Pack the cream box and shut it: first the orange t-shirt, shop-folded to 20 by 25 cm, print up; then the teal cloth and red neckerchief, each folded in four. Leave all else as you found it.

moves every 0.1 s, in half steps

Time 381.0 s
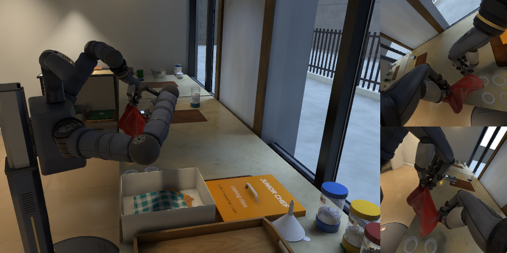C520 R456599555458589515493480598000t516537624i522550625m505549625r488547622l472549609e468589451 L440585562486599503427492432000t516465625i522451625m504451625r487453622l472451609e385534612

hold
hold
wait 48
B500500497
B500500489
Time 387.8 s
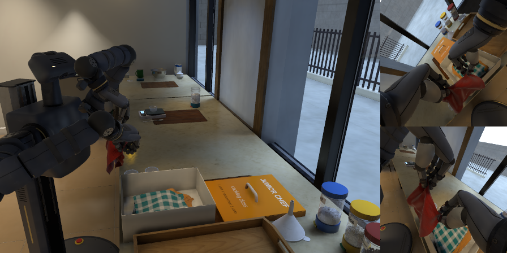C520 R443599476480589540563480575000t516537624i522549625m505549625r488547622l472549609e382589395 L436585493492599512400492502000t516465625i522450625m504451625r487453622l472451609e431534569

B500500442
B500500449
R500500503 B500500458
B500500468
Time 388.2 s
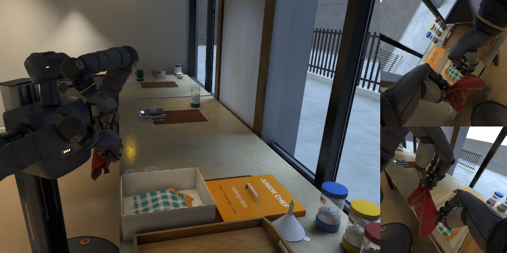C520 R434599464486589543573480565000t516537624i522549625m505549625r488547622l472549609e360589392 L429585481494599513402492517000t516465625i522450625m504451625r487453622l472451609e436534557

L503498503 B500500478
R503500503 B500500488
hold
hold
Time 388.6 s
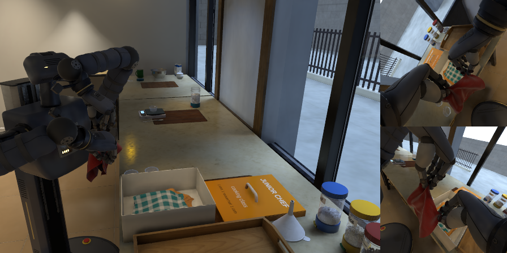C520 R432599462488589543575480563000t516537624i522549625m505549625r488547622l472549609e354589392 L428585479494599513402492520000t516465625i522450625m504451625r487453622l472451609e437534553

hold
hold
hold
hold
